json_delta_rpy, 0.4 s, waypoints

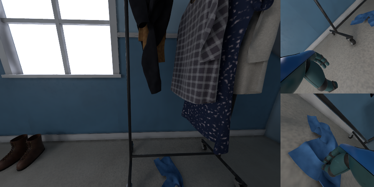R 596 -280 16, 0 0 -100, 82 -57 0, 0, tips 18 42 122, 22 54 125, 5 47 124. L 420 279 225, 0 0 -100, -100 0 0, 57, tips 15 -11 124, 21 -83 125, 4 -83 125. Base. Head -3 14. Camera 144 -4 905, 97 -5 -25, -5 -100 0

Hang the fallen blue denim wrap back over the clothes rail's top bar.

{"right": {"position": {"x": -2.4, "y": -0.1, "z": 35.7}, "rotation": {"roll": -0.1, "pitch": 0.3, "yaw": -0.1}, "thumb": {"thumb_x": 2.5, "thumb_y": 29.9, "thumb_z": -16.2}, "index": {"index_x": -3.5, "index_y": -24.8, "index_z": -13.1}, "middle": {"middle_x": -0.6, "middle_y": -9.1, "middle_z": -5.0}}, "left": {"position": {"x": 0.1, "y": -0.2, "z": -0.1}, "rotation": {"roll": 0.1, "pitch": -0.2, "yaw": -0.2}, "thumb": {"thumb_x": 0.1, "thumb_y": 0.7, "thumb_z": 0.0}, "index": {"index_x": 0.0, "index_y": 0.2, "index_z": 0.0}, "middle": {"middle_x": -0.1, "middle_y": -0.8, "middle_z": -0.1}}, "base": {"forward": -0.6, "left": 0.0, "turn_left": 0.0}, "head": {"pan": -0.4, "tilt": 0.6}}
